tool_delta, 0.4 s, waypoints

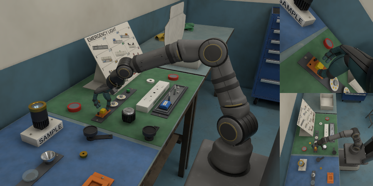R -148 532 880, 0 100 0, -90 0 43, 30, tips 13 18 104, 20 60 105, 5 60 105. Base. Camera 1357, 1 47 88, 100 -1 0

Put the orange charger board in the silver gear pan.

R501500518500500501490t500505500i500495500m500495500 B500500500
